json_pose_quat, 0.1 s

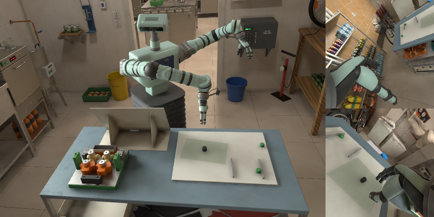R 582 -61 166, 0 0 -100, 66 -75 0, 36, tips 13 15 104, 20 63 106, 6 64 105. L 359 475 328, 0 -1 -100, -100 0 0, 81, tips 13 10 103, 18 -89 104, 3 -89 105. Base. Camera 1499 -846 1003, -74 43 -53, 55 83 -9
{"right": {"position": [0.582, -0.061, 0.166], "rotation": [0.001, 0.936, 0.352, 0.000], "gripper": 0.036, "thumb": [0.013, 0.015, 0.104], "index": [0.020, 0.063, 0.106], "middle": [0.006, 0.064, 0.105]}, "left": {"position": [0.359, 0.475, 0.328], "rotation": [0.000, 0.707, -0.707, 0.003], "gripper": 0.081, "thumb": [0.013, 0.010, 0.103], "index": [0.018, -0.089, 0.104], "middle": [0.003, -0.089, 0.105]}, "base": [0.000, 0.000, 0.000]}

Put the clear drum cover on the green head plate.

{"right": {"position": [0.584, -0.062, 0.165], "rotation": [0.000, 0.936, 0.351, -0.001], "index": [0.020, 0.063, 0.105], "middle": [0.005, 0.064, 0.105]}, "left": {"position": [0.361, 0.474, 0.328]}, "base": [0.037, 0.036, -0.096]}
